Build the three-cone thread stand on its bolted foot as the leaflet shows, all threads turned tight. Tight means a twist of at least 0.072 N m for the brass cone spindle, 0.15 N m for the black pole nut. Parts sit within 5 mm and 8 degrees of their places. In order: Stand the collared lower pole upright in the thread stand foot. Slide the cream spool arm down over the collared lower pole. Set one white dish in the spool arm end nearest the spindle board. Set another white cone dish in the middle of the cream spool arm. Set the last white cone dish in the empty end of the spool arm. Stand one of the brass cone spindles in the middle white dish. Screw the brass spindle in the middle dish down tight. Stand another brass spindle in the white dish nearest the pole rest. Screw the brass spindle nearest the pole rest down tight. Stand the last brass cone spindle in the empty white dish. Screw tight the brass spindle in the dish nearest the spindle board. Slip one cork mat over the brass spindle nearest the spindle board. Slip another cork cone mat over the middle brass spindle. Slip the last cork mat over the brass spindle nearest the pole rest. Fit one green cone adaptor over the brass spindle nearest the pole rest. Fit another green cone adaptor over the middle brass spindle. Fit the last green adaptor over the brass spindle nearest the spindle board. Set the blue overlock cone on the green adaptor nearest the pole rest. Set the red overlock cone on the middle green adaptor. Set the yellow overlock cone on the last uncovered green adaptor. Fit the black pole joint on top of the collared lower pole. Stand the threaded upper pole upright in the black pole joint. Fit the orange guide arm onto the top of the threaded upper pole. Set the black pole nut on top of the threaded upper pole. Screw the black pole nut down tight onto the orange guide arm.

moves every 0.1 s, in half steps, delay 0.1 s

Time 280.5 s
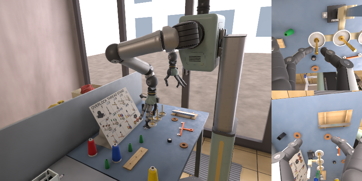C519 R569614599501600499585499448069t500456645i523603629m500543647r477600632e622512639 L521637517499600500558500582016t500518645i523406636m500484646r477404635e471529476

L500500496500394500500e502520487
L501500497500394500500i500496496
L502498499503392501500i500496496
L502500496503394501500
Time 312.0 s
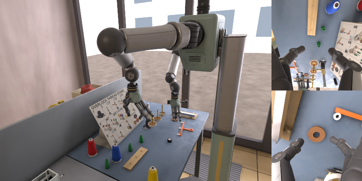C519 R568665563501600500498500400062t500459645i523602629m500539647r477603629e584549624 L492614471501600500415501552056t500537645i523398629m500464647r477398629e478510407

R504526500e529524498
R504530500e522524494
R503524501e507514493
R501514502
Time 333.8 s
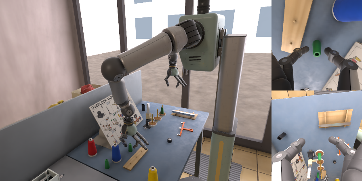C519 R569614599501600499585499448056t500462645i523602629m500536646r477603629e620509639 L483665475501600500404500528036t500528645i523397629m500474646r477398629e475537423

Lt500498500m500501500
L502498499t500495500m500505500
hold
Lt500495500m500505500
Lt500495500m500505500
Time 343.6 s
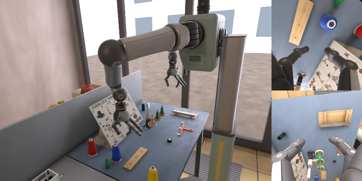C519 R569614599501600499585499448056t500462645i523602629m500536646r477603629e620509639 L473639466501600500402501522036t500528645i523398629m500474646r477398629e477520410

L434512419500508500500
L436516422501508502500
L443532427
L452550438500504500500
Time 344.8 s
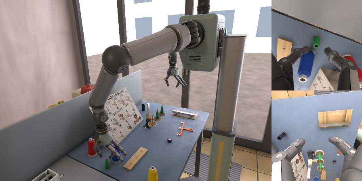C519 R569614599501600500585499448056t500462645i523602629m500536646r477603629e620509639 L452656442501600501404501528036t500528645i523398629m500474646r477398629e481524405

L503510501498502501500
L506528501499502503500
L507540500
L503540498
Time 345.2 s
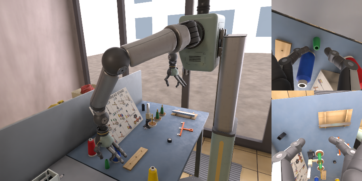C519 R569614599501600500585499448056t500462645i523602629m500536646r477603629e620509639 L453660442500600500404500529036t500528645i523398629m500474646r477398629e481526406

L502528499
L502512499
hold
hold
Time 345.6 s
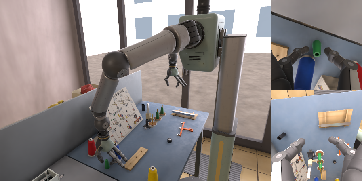C519 R569614599501600500585499448056t500462645i523602629m500536646r477603629e620509639 L453665442500600500404500529036t500528645i523398629m500474646r477398629e480530409

hold
hold
L501498502
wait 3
Lt500497500m500503500
Lt500496500m500504500
Lm500504500
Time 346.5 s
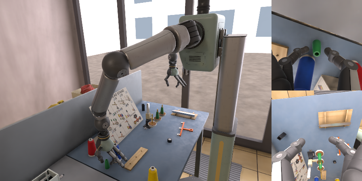C519 R569614599501600500585499448056t500462645i523602629m500536646r477603629e620509639 L453665442500600500404500529035t500527645i523398629m500474646r477398629e480530409

Lt500496500m500504500
Lt500496500m500504500
Lt500496500m500504500
Lt500496500m500504500
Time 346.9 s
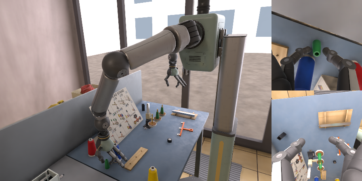C519 R569614599501600500585499448056t500462645i523602629m500536646r477603629e620509639 L453665442500600500404500529026t500523644i523398629m500479646r477398629e480530409

Lt500496500m500504500
Lt500496500m500504500
Lt500496500m500504500
Lt500496500m500504500
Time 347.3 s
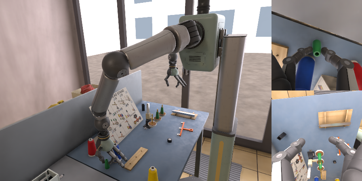C519 R569614599501600500585499448056t500462645i523602629m500536646r477603629e620509639 L453665442500600500404500529017t500519644i523398629m500484646r477398629e480530409

Lt500497499i500501501m500506498r500501501
Lt500493497i500505504m500513494r500504504
Lt500489495i500506505m500519491r500506505
L503480501i500506505r500506505
L503448501t500488496i500506505r500506505
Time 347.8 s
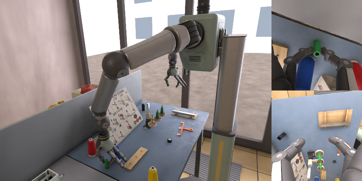C519 R569614599501600500585499448056t500462645i523602629m500536646r477603629e620509639 L453665442500600500404500529013t500517644i523402633m500486646r477402633e480530409

L508420505i500507505r500506505
L515406512i500507505r500507505
L525402525i500507504
L537410538t500489495i500507504
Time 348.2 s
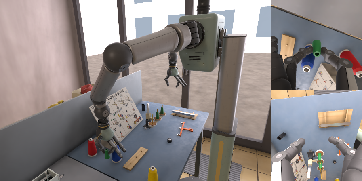C519 R569614599501600500585499448056t500462645i523602629m500536646r477603629e620509639 L455648444500600501404499529013t500516644i523410639m500486646r477409639e483522401

L550424554i500507504r500504502
L559444565i500507504r500505503
L566460572e480492524
L568470576i500504502m500518493r500505502e470496539
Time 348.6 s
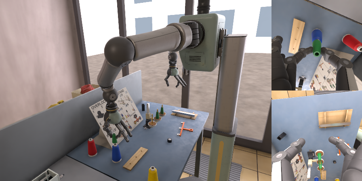C519 R569614599501600500585499448056t500462645i523602629m500536646r477603629e620509639 L466633456499600500404499529013t500516644i523418643m500486646r477414642e485517397

L569474577e465498550
L572476578
L573476577i500502501r500504502
L573476577
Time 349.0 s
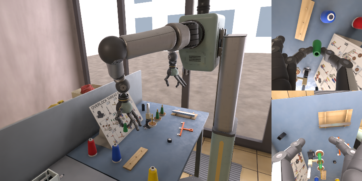C519 R569614599501600500585499448056t500462645i523602629m500536646r477603629e620509639 L481627473500600500404500529013t500516644i523420645m500486646r477419643e478517407

L571476576
L569476577501500502500e464506597
L572476578e467502610
L571476576502498499500e475500612
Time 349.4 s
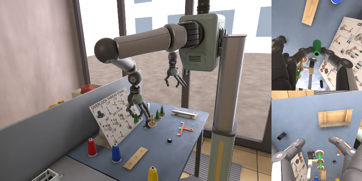C519 R569614599501600500585499448056t500462645i523602629m500536646r477603629e620509639 L496622489499600500404499529013t500516644i523422645m500486646r477422645e470519426

L572476578e483498621
L573476577e491480637
L571482574e503484634
L568492573e516484633
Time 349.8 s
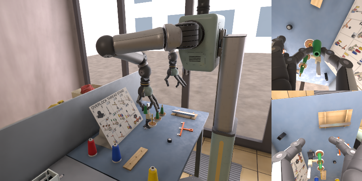C519 R569614599501600500585499448056t500462645i523602629m500536646r477603629e620509639 L511617506499600501404499528013t500516644i523422645m500486646r477422645e466517453

L555514558e519490608
L531538531
L511540507
L502522496
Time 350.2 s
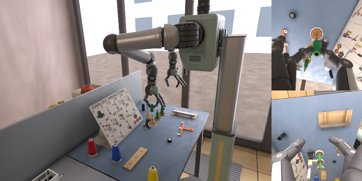C519 R569614599501600499585499448056t500462645i523602629m500536646r477603629e620509639 L521622517499600500404499528013t500516644i523422645m500486646r477422645e469516476

L500504496
hold
L502498499501500502500
hold
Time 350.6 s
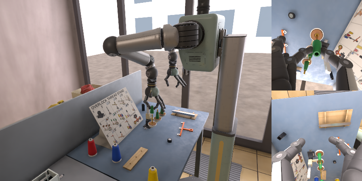C519 R569614599501600500585499448056t500462645i523602629m500536646r477603629e620509639 L521624516499600500404499528013t500516644i523422645m500486646r477422645e470519476

hold
L501500497
L501504497499500498500
L499508498498500497500
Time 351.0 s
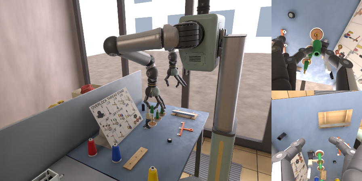C519 R569614599501600499585499448056t500462645i523602629m500536646r477603629e620509639 L521624517499600500404499528013t500516644i523422645m500486646r477422645e470519476

L499510498
L501510497
L502508496
L501508497
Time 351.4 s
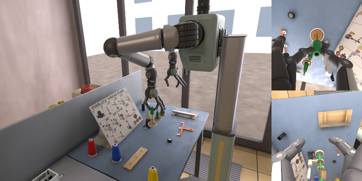C519 R569614599501600499585499448056t500462645i523602629m500536646r477603629e620509639 L521626517500600500404500528013t500516644i523422645m500486646r477422645e470520476

L501510497
L501508497
hold
hold
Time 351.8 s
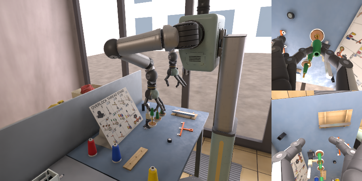C519 R569614599501600499585499448056t500462645i523602629m500536646r477603629e620509639 L521628517500600500404500528013t500516644i523422645m500486646r477422645e470522476

hold
hold
hold
L500498496
hold
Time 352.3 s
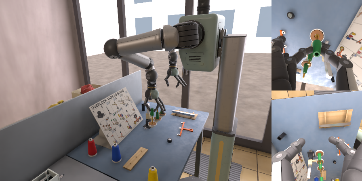C519 R569614599501600499585499448056t500462645i523602629m500536646r477603629e620509639 L521628517500600500404500528013t500516644i523422645m500486646r477422645e470522476

hold
hold
L501520497
L500542496
L500552496
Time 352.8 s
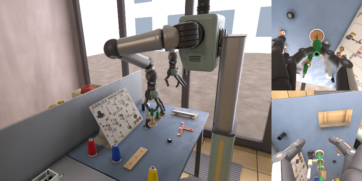C519 R569614599501600499585499448056t500462645i523602629m500536646r477603629e620509639 L521629517500600500404500528013t500516644i523422645m500486646r477422645e470523476

L499550498
L501542497
L501532497
L500524496
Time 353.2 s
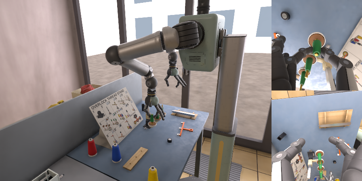C519 R569614599501600499585499448056t500462645i523602629m500536646r477603629e620509639 L521640517500600499404501528013t500516644i523422645m500486646r477422645e472531475

L500516496
hold
L501502497
Le500496504
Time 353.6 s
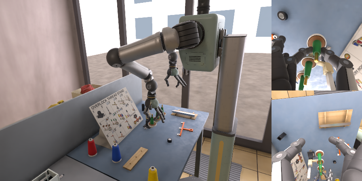C519 R569614599501600499585499448056t500462645i523602629m500536646r477603629e620509639 L521644517500600500404501528013t500516644i523422645m500486646r477422645e472533475

hold
L501498497
Lt500492497m500514494
L501498497500502500500t500497499m500505498
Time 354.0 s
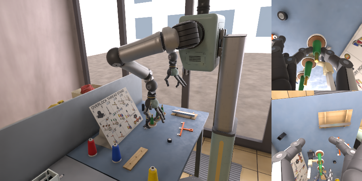C519 R569614599501600499585499448056t500462645i523602629m500536646r477603629e620509639 L521644517500600500404501528013t500516644i523422645m500486646r477422645e472533475

Lt500501500m500499500
hold
L501500497500498500500t500501500
Lt500501500m500499500
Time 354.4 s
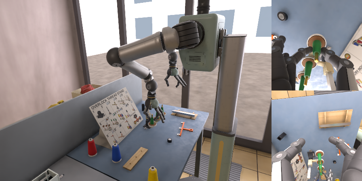C519 R569614599501600499585499448056t500462645i523602629m500536646r477603629e620509639 L521644517500600499404501529016t500518644i523422645m500484647r477422645e472533476

L501498497500500500500t500503500m500497500
Lt500508500i500492496m500492500r500492496
L502494499t500511500i500486492m500490500r500486492
L502466499t500513500i500486492m500488500r500484491
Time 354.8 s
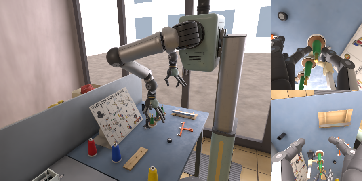C519 R569614599501600499585499448056t500462645i523602629m500536646r477603629e620509639 L520644516501600499404501528025t500522644i523418644m500479646r477418644e472533476

L496438493t500513500i500487491m500488500r500485490
L478436471t500511500i500488491m500489500r500489491
L457450449r500495495
L441480431502500499500i500494495r500496497e479464405
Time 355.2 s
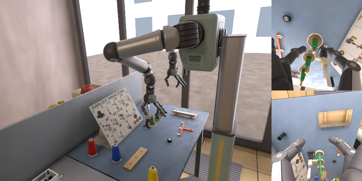C519 R569614599501600499585499448056t500462645i523602629m500536646r477603629e620509639 L517633513500600499404500529052t500535645i523402633m500466647r477403634e470526472

L431504423r500495495
L430514421500500500500r500494495
L429516419i500499499r500496496e506500384
L430516421r500496496e514506378
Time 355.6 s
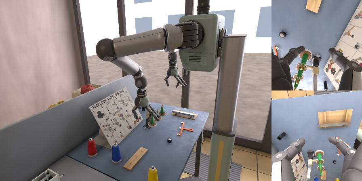C519 R569614599501600499585499448056t500462645i523602629m500536646r477603629e620509639 L502633497501600500404501529057t500538645i523398630m500463647r477401632e466520449

L432516420e521500393
L433516422e527502399
L430514421e533504405
L429516419
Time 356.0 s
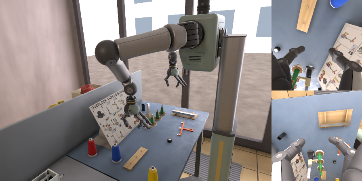C519 R569614599501600499585499448056t500462645i523602629m500536646r477603629e620509639 L487637481501600500404501528057t500538645i523398629m500463647r477398629e471521424

L430514421
L432514424
L434514428
L446512439
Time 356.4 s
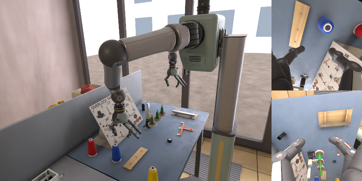C519 R569614599501600500585499448056t500462645i523602629m500536646r477603629e620509639 L471640464501600500404501529057t500538645i523397629m500463647r477398629e478520408

L462508453
L480502472
L495500491e504506495
hold
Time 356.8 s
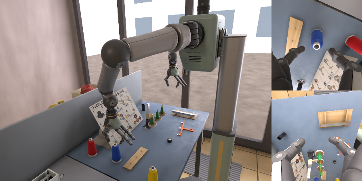C519 R569614599501600500585499448056t500462645i523602629m500536646r477603629e620509639 L464642456501600501404501529057t500538645i523397629m500463647r477398629e481519403

hold
L504516502
L505534504
L504540502
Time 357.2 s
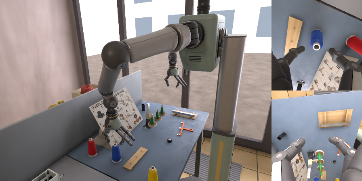C519 R569614599501600500585499448056t500462645i523602629m500536646r477603629e620509639 L464645456501600500404501528057t500538645i523397629m500463647r477398629e481521403

L501536502
L500534500500500500500
L503530501
L503516498
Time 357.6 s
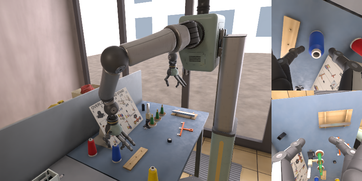C519 R569614599501600500585499448056t500462645i523602629m500536646r477603629e620509639 L464653457501600500404501528057t500538645i523397629m500463647r477398629e479525407

L502504499
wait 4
L503498501
hold
hold
hold
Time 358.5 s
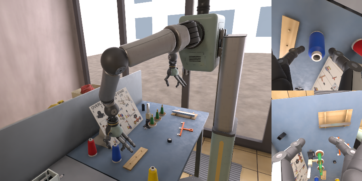C519 R569614599501600500585499448056t500462645i523602629m500536646r477603629e620509639 L464655457501600500404501529057t500538645i523397629m500463647r477398629e479526408

Lt500497500m500503500
Lt500495500m500505500
hold
Lt500495500m500505500
Lt500496500m500505500
Lt500496500m500505500
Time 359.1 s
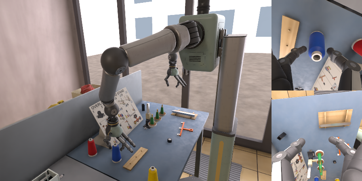C519 R569614599501600500585499448056t500462645i523602629m500536646r477603629e620509639 L464655457501600500404501528047t500533645i523397629m500469647r477398629e479526408

Lt500496500m500505500
Lt500496500m500505500
Lt500496500m500505500
Lt500495500m500505500
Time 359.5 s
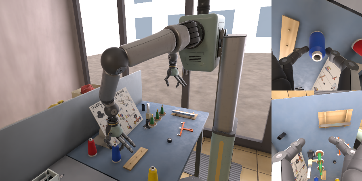C519 R569614599501600500585499448056t500462645i523602629m500536646r477603629e620509639 L464655457501600500404501529037t500529645i523397629m500474647r477398629e479526408

Lt500499500m500501500
Lt500494499i500502502m500511497r500502502
Lt500488496i500506505m500520492r500504504
Lt500483494m500527489r500506505
L503480501i500506505m500525490r500506505
L503450501t500482495i500506505r500506505
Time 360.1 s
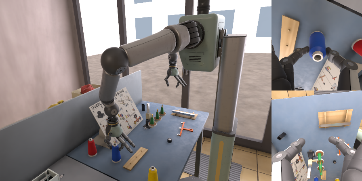C519 R569614599501600500585499448056t500462645i523602629m500536646r477603629e620509639 L464655457501600500404501528033t500527645i523402633m500477646r477401632e479526408

L506422506t500483495i500507505m500525491r500506505
L513406510i500507505r500507505
L523402526e505462485
L535412542i500506503m500526490
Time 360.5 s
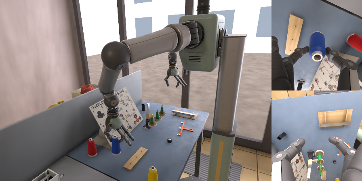C519 R569614599501600500585499448056t500462645i523602629m500536646r477603629e620509639 L465640458501600500404500529033t500527644i523409639m500477646r477408638e482520402

L547430558r500504502
L556448569i500504502r500505503
L561462575i500506503r500505503
L564474578i500506503r500505503
